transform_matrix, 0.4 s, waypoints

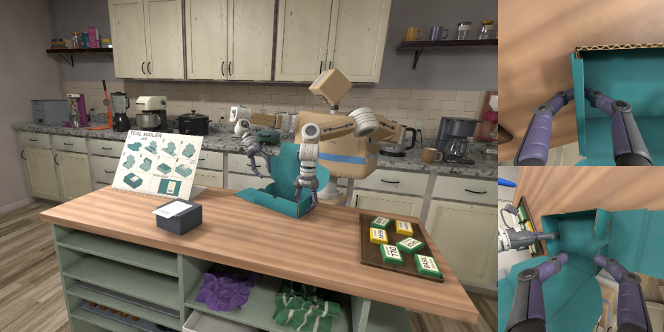R 454 -114 126, 6 63 -77, -8 -77 -64, 40, tips 0 -29 146, 0 28 147. L 464 104 24, -5 0 -100, 0 -100 0, 4, tips 0 10 145, 0 -10 146. Base. Camera 1370 550 468, -74 -61 -27, -64 77 3
right matrix: 0.995 -0.082 0.057 0.454 -0.099 -0.767 0.634 -0.114 -0.008 -0.636 -0.771 0.126; gripper: 0.040; thumb: 0.000 -0.029 0.146; index: 0.000 0.028 0.147
left matrix: 0.999 -0.001 -0.050 0.464 -0.001 -1.000 0.001 0.104 -0.050 -0.001 -0.999 0.024; gripper: 0.004; thumb: 0.000 0.010 0.145; index: 0.000 -0.010 0.146
base: 0.000 0.000 0.000

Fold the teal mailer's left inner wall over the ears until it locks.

right matrix: 0.991 -0.108 0.079 0.460 -0.134 -0.800 0.585 -0.200 0.000 -0.591 -0.807 0.087; thumb: 0.000 -0.028 0.146; index: 0.000 0.029 0.146
left matrix: 0.999 0.000 -0.050 0.464 0.000 -1.000 0.000 0.104 -0.050 0.000 -0.999 0.023; gripper: 0.000; thumb: 0.000 -0.019 0.127; index: 0.000 0.030 0.117
